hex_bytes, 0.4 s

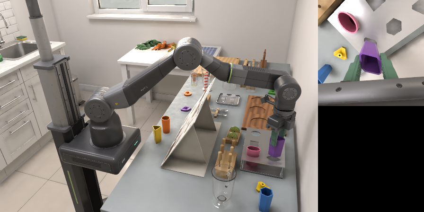R 419 682 868, 0 100 0, 82 0 57, 35. Base. Camera 1685, -3 50 87, 100 6 0

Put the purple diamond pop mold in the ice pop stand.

8087FA87B8137EA81DFFF800800800
